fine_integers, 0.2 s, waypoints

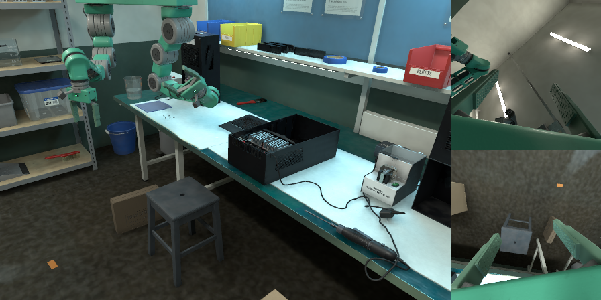R 470 78 967, 0 0 -100, 0 -100 0, 104. L 257 379 1137, 81 -23 54, -21 75 63, 104. Base. Camera 1365 1128 1454, -81 -38 -44, -43 90 1
47011,7846,96687,31405,4,-15,10400,25670,37948,113652,5389,8638,5213,10368,0,0,0

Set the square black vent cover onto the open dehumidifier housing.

47021,7755,96658,31416,1,3,10400,25680,37961,113636,5317,8611,5132,10368,-2263,1130,1216
